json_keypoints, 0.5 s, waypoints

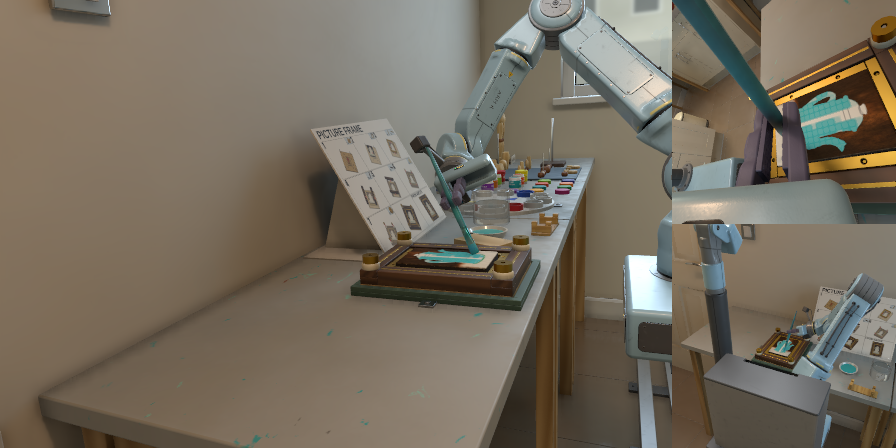R 456 181 132, -14 94 -32, 92 0 -39, 10. Base. Camera 204 1108 304, 44 -87 -20, -90 -44 -7
{"arm": {"points": [472.9, 68.4, 170.6, 442.8, 181.0, 138.2, 470.1, 181.0, 126.6]}, "base": [0.0, 0.0, 0.000]}

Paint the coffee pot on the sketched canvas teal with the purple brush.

{"arm": {"points": [532.5, 68.6, 170.9, 508.1, 181.1, 135.4, 526.6, 181.0, 127.9]}, "base": [0.0, -0.5, 0.000]}
